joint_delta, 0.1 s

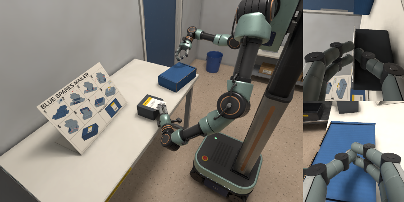R joints 18 5 75 67 -95 1, 509 -67 146, -4 88 -47, 100 5 0, 0, tips 0 -4 145, 12 4 146, -12 5 146. L joints -16 35 57 150 -76 -133, 382 366 75, 69 -73 0, 0 0 -100, 0, tips 0 8 145, 12 -7 147, -12 -8 147. Torso joints 810. Base. Camera -32 981 750, 47 -60 -64, -82 -57 -6

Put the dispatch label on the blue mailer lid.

Rt500502500i500499499m500499499 L493504513505507503500t500496498i500505497m500503499 B500500500
